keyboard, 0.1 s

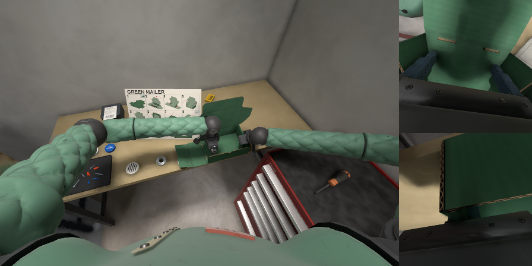R 253 763 540, -14 85 51, -96 0 -26, 9. L 57 769 479, 0 100 0, -26 0 97, 110. Base. Head -2 52. Camera 792, 0 79 61, 100 0 0

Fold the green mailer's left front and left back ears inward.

R> x9 L> x10
